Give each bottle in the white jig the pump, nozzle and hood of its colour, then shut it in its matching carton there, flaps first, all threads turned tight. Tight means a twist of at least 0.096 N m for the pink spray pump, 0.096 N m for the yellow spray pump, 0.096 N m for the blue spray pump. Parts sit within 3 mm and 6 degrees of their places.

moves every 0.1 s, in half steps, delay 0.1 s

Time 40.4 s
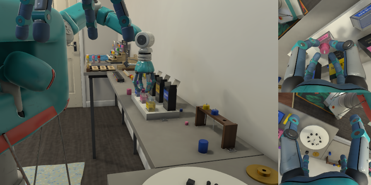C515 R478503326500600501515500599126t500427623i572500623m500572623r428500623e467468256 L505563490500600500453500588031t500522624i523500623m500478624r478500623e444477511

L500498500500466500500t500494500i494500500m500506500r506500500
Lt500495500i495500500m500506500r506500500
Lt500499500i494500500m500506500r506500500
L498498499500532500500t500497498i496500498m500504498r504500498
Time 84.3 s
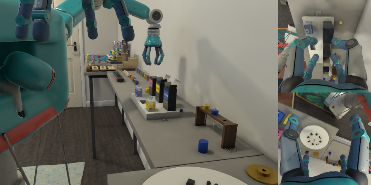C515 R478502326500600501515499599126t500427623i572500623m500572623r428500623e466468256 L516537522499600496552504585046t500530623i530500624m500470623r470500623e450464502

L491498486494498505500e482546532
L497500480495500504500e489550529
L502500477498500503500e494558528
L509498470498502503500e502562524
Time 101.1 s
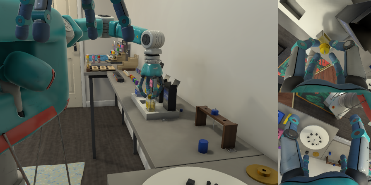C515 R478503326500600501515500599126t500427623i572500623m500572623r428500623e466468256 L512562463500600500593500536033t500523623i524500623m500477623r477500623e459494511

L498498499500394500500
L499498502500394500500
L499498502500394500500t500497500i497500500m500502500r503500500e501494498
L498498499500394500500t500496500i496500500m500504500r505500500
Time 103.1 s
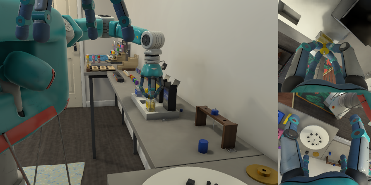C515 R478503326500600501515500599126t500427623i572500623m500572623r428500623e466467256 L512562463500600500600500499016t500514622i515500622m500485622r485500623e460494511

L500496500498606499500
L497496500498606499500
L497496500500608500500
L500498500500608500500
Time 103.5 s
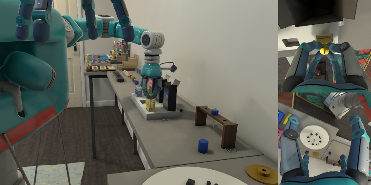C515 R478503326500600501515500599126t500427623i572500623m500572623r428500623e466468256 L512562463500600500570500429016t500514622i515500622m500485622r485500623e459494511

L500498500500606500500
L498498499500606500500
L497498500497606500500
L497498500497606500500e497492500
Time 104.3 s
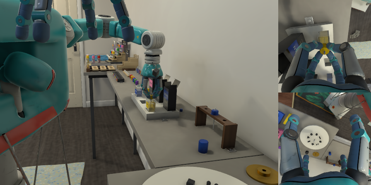C515 R478503326500600501515500599126t500427623i572500623m500572623r428500623e466468256 L512562463499600500429500430016t500515622i515500622m500485622r485500623e460494511

L497496500500606500500
L500496500500606500500
L500498500498606499500t500491496i488501494m499512494r514501493
L498498499498608499500t500497499i495500498m500505498r506500498
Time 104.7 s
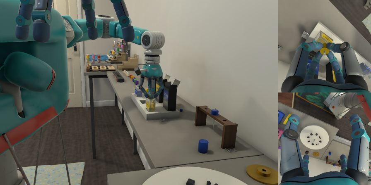C515 R478503326500600501515500599126t500427623i572500623m500572623r428500623e466468256 L512562463500600500400500500016t500515622i515500622m500485622r485500623e460494511

L497496500500602500500t500501500i501500500m500499500r499500500
L497498500500568500500t500502500i502500500m500498500r498500500
L500498500t500503500i503500500m500497500r497500500
Lt500504500i503500500m500496500r496500500
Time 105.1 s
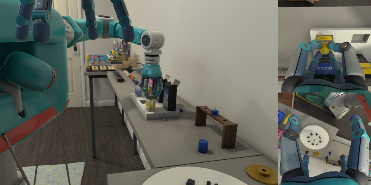C515 R478503326500600501515500599126t500427623i572500623m500572623r428500623e466468256 L512562463500600500417500556021t500517623i517500623m500483623r483500623e459495511

Lt500506500i506500500m500494500r493500500
Li505500500
L497498500500484500500
L497498500500444500500
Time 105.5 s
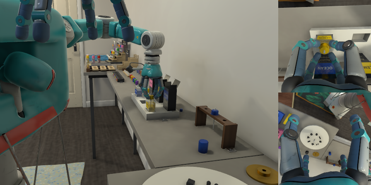C515 R478503326500600501515500599126t500427623i572500623m500572623r428500623e466468256 L512562463500600500417500555032t500523623i522500623m500478623r477500623e460495511

L497498500502410501500e500492500
L500496500502396501500
L500496500500394500500
L500498500500394500500
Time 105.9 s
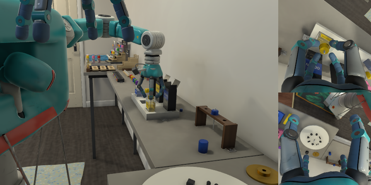C515 R478503325500600501515500599126t500427623i572500623m500572623r428500623e466468256 L512562463500600500400500494033t500523623i523500623m500477623r476500623e460494511

L497498500500394500500
L497498500501394498500
L499496502503394500500
L500498500502392501500
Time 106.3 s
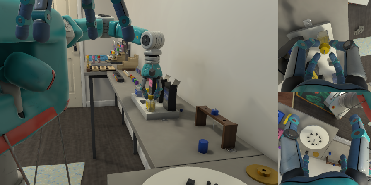C515 R478503326500600501515499599126t500427623i572500623m500572623r428500623e466468256 L512562463500600500433500426033t500523623i523500623m500477623r476500623e459494511

L498498499500392500500
L497498500500394500500
L497496500500394500500
L500498500500394500500
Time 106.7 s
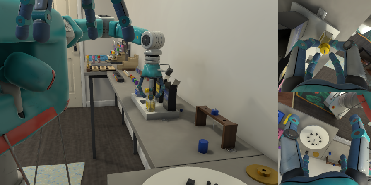C515 R478503326500600501515500599126t500427623i572500623m500572623r428500623e466468256 L512562463500600500506500400033t500523623i523500623m500477623r476500623e460494511

L500498500503394500500
L500498500503394500500
L498496499500394500500
L497496500500394500500
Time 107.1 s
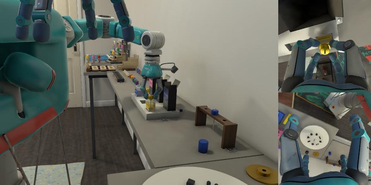C515 R478503326500600501515500599126t500427623i572500623m500572623r428500623e466468256 L512562463500600500574500433033t500523623i523500623m500477623r476500623e460494511

L499498502502394501500
L500498500503394500500
L500498500501392498500
L498496499500392500500
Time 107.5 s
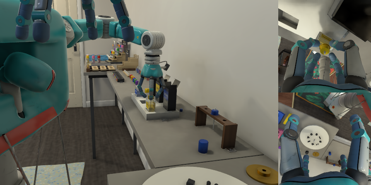C515 R478503326500600501515500599126t500427623i572500623m500572623r428500623e466468256 L512562463500600500600500505033t500523623i523500623m500477623r476500623e460495511

L497496500500394500500e501492498
L497498500502394501500
L500498500502394501500
L498500499500394500500
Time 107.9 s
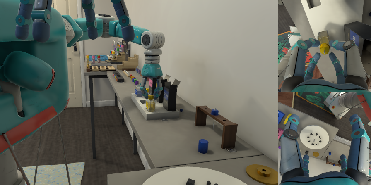C515 R478503325500600501515500599126t500427623i572500623m500572623r428500623e466467256 L512562463499600500567500574033t500523623i523500623m500477623r476500623e460493511

L499498502501394498500t500495500i496500500m500504500r506500499
L499496502503394500500
L498496499502410501500t500495500i496500500r505500500
L498498499500450500500t500495500i496500500m500504500r504500500
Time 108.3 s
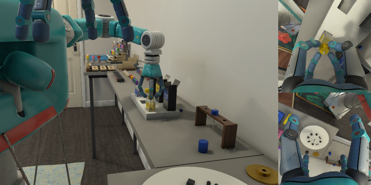C515 R478503326500600501515500599126t500427623i572500623m500572623r428500623e466468256 L512562463500600501496499600026t500519623i521500623m500480623r481500623e460494511

Lt500495500i496500500m500504500r504500500
L499498502500498500500t500495500i495500500m500504500r505500500
L497498500500516500500t500501500i495500500m500504500r505500500
L498498499500556500500t500498499i498500499m500502499r502500499
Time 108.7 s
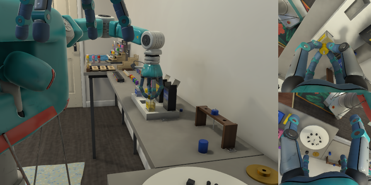C515 R478503326500600501515500599126t500427623i572500623m500572623r428500623e466468256 L512562463500600500483500599019t500515624i517500623m500482623r484500624e460494511

L500498500498590499500t500491496i489500495m500511495r511500494
L499498502497604500500t500485492i481500489m500519489r520500488
L497496500500606500500t500483490i477500486m500523486r523500485
L498496499500608500500
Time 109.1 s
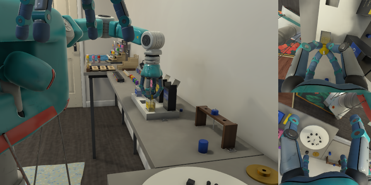C515 R478503326500600501515500599126t500427623i572500623m500572623r428500623e466468256 L512562463500600500546500589016t500513623i515500623m500484622r486500622e460494511

L498498499498608499500
L500498500498606499500r522500487
L497496500500606500500e501492498
L497496500500606500500
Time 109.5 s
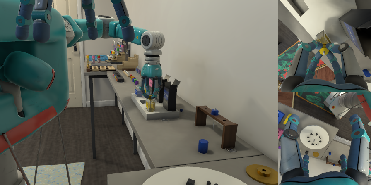C515 R478503326500600501515500599126t500427623i572500623m500572623r428500623e466468256 L512563463500600500595500530016t500513622i515500622m500484622r486500622e460495511

L500496500498608499500
L500498500497608500500
L497498500500606500500
L497498500500606500500
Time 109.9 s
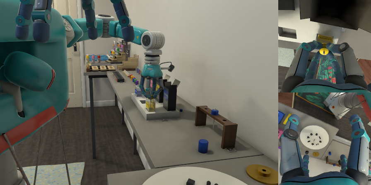C515 R478503326500600501515500599126t500427623i572500623m500572623r428500623e466468256 L512563463500600500589500454016t500513622i515500622m500484622r486500622e460494511

L497496500500606500500
L497496500500606500500
L499496502498608499500
L500498500497608500500
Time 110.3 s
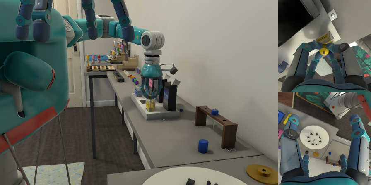C515 R478503326500600501515500599126t500427623i572500623m500572623r428500623e466468256 L512563463500600500530500405016t500513622i515500622m500484622r486500622e460494511

L500498500500606500500
L498498499500606500500
L497496500500608500500
L499496502500606500500
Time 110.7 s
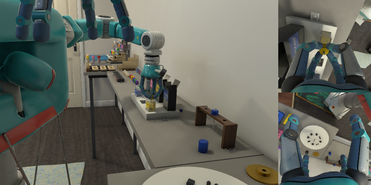C515 R478503326500600501515500599126t500427623i572500623m500572623r428500623e466468256 L512563463500600500454500411016t500513622i515500622m500484622r486500622e460495511

L499496502498606499500e502496497
L498498499497606500500
L498498499500606500500
L500498500500608500500
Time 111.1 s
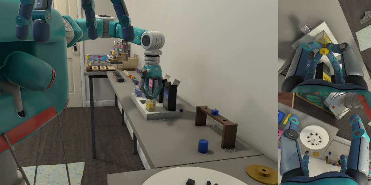C515 R478503326500600501515500599126t500427623i572500623m500572623r428500623e466468256 L512563463500600500405500469016t500513622i515500622m500484622r486500622e460494511

L499496502500608500500t500490495i486500493m500514493r514500493
L499496502498606499500t500498499i497500499m500503499r503500499
L498496499498590499500t500501500i501500500m500499500r499500500
L498498499500550500500t500502500i502500500m500498500r498500500
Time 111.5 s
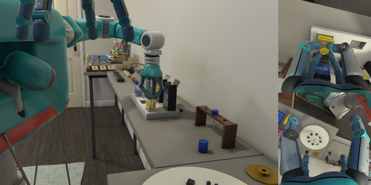C515 R478503326500600501515500599126t500427623i572500623m500572623r428500623e466468256 L512563463500600500410500545018t500514623i516500623m500483623r485500623e459495511

Lt500503499i503500499m500497499r497500499
L499496502500502500500t500507500i506500500m500494500r494500500
Lt500507500i506500500m500494500r493500500
Lm500496501
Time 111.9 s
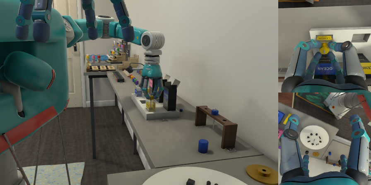C515 R478503326500600501515500599126t500427623i572500623m500572623r428500623e466468256 L512563463500600500418500557027t500520623i520500623m500479622r480500623e460495511

L498498499500498500500
L498498499500468500500
L498498499500428500500
L499498502502402501500e500492500
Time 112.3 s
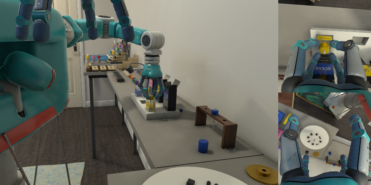C515 R478503326500600501515500599126t500427623i572500623m500572623r428500623e466468256 L512563463500600500409500542034t500523623i523500623m500476623r476500623e460495511

L499498502502394501500
L500496500501394498500
L498498499501394498500
L497498500500394500500
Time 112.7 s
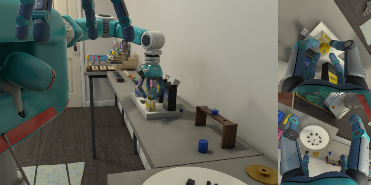C515 R478503326500600501515500599126t500427623i572500623m500572623r428500623e466468256 L512563463500600500405500467034t500523623i523500623m500476623r476500623e460494511

L497498500500394500500
L500496500500394500500
L500496500502394501500
L499498502502392501500
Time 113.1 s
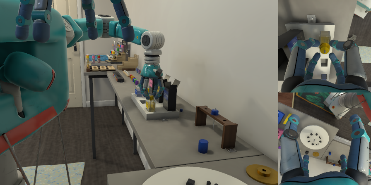C515 R478503326500600501515500599126t500427623i572500623m500572623r428500623e466468256 L512562463500600500456500410034t500523623i523500623m500476623r476500623e460494511

L499498502501392498500
L498498499501394498500
L498496499500394500500
L498496499500394500500
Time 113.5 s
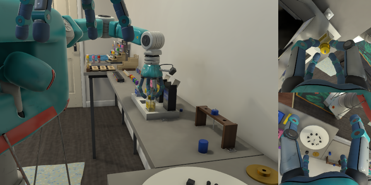C515 R478503326500600501515500599126t500427623i572500623m500572623r428500623e466468256 L512563463500600500532500405034t500523623i523500623m500476623r476500623e460494511

L499498502500394500500
L499498502502394501500
L499498502502392501500
L498498499501392498500
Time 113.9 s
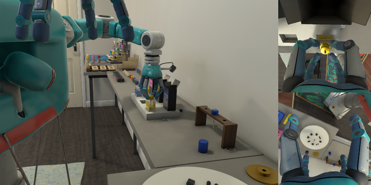C515 R478503326500600501515500599126t500427623i572500623m500572623r428500623e466468256 L512563463499600500590501456034t500523623i523500623m500476623r476500623e460494511

L498496499501394498500
L498496499500394500500
L499498502502394501500e504496498
L499498502502394501500
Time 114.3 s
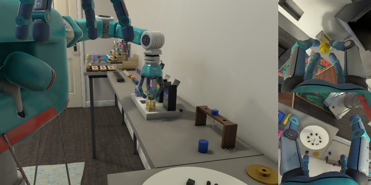C515 R478503326500600501515500599126t500427623i572500623m500572623r428500623e466468256 L512562463500600500595500533034t500523623i523500623m500476623r476500623e459494511

L500496500500394500500
L498498499500394500500
L497498500500394500500t500499500i499500500m500502500r501500500
L497498500502394501500t500496500i496500500m500505500r504500500
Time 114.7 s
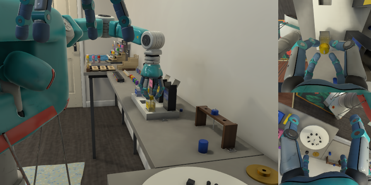C515 R478503326500600500515500599126t500427623i572500623m500572623r428500623e466468256 L512562463500600500544500590034t500523623i523500623m500476623r476500623e460494511

L500498500502394501500t500496500m500505500
L500498500501424498500t500496500i496500500m500505500r504500500
L500496500501466498500t500496500i496500500m500505500r504500500
L497496500t500496500i496500500m500505500r504500500
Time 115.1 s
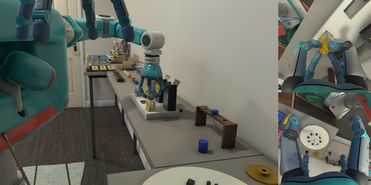C515 R478503326500600501515500599126t500427623i572500623m500572623r428500623e466467256 L512563463500600500483500599024t500519623i519500623m500482623r480500623e460494511

L498498499500502500500t500496500i496500500m500506499r505500500
L497498500499532502500t500495500i495500500m500501499r505500500
L499498502499574502500t500501500i500500501r505500500
L499498502498598499500t500495498i493500497m500509496r507500497
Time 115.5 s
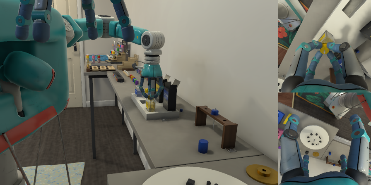C515 R478503326500600501515500599126t500427623i572500623m500572623r428500623e466467256 L512562463499600500498500600019t500515624i516500624m500483624r484500624e460494511

L498498499498606499500t500490494i484500491m500520490r515500491
L498498499500606500500t500485492i479500487m500523487r520500487
L498498499500606500500
L499496502498606499500t500486492i480500488e497494500
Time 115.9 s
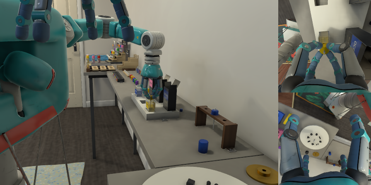C515 R478503326500600501515500599126t500427623i572500623m500572623r428500623e466467256 L512563463500600500568500573016t500514623i515500623m500485623r486500622e460495511

L497496500498608499500m500522487
L498496499500608500500t500486492i479500488m500523487r520500488
L500498500500606500500i479500487m500523486
L500496500498606499500t500485492i478500487m500524486
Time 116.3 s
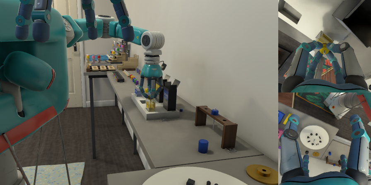C515 R478503326500600501515500599126t500427623i572500623m500572623r428500623e466468256 L512563463500600500600500503016t500514622i515500623m500485623r486500622e460494511

L497496500498606499500t500485491m500524485r521500487
L497496500500606500500
L499498502500608500500
L500498500499608502500e500492500
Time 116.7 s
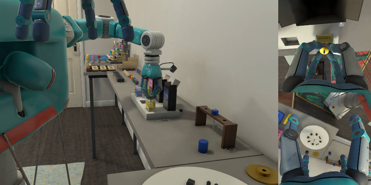C515 R478503326500600501515500599126t500427623i572500623m500572623r428500623e466468256 L512563463500600500573500432015t500514622i515500623m500485623r486500622e460495511

L498498499497606500500
L498496499498606499500
L498496499498608499500
L500496500500608500500
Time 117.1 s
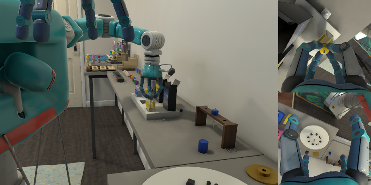C515 R478503326500600501515500599126t500427623i572500623m500572623r428500623e466468256 L512563463500600500503500400016t500514622i515500623m500485623r486500622e460494511

L500496500500608500500
L500498500498608499500i475500484r518500489
L499498502498606499500i476500485m500525485
L498498499500608500500m500521487r517501490
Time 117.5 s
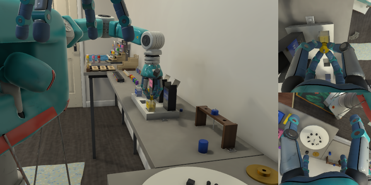C515 R478503326500600501515500599126t500427623i572500623m500572623r428500623e466468256 L512563463500600500432500427015t500516623i517500623m500487622r488500621e460494511

L498498499500608500500i475501484
L498498499499608502500t500483490i476501485m501521487r517501490
L496498499499608502500i476501486m501518489r515501491
L497498500500608500500i477502487m501518489r518502490
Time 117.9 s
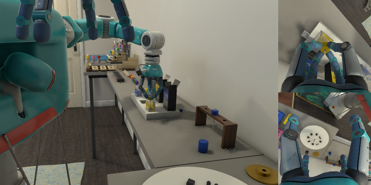C515 R478503326500600501515500599126t500427623i572500623m500572623r428500623e466468256 L512563463500600500400500496016t500518623i515500622m500489621r486500622e460494511

L499496502498606499500t500482491i481502490m501516491r517502491
L497498500500576500500t500492496i491501496m500507496r508501496
L497498500500536500500t500501501i501500500m500501500r501500500
Lt500502500i502500500m500499499r500500499
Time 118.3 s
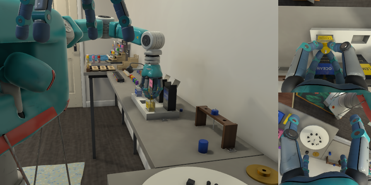C515 R478503325500600501515499599126t500427623i572500623m500572623r428500623e466468256 L512563463500600500417500555017t500518623i514500622m500487622r484500623e460495511

Lt500503500i504500500m500498499r499500499
Lt500504499i504500500m500497499r497500499
Lt500505499i507500500m500492500r493500500
Lt500503500m500491502
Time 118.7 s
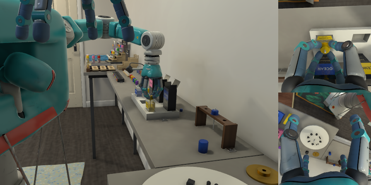C515 R478503326500600501515500599126t500427623i572500623m500572623r428500623e466468256 L512563463500600500418500557025t500522623i519500622m500484622r482500622e460495511

Lt500501500i504500501
hold
Lm500499500
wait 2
L500476500t500501500i501500500m500499500r498500500
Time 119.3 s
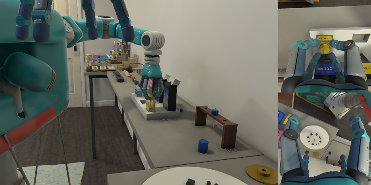C515 R478503326500600501515500599126t500427623i572500623m500572623r428500623e466468256 L512563463500600500418500557034t500524623i524500623m500477623r477500623e460495511

L498454499500496500500
L498436499500484500500
L497430500500472500500m500499500
L500432507500464500500
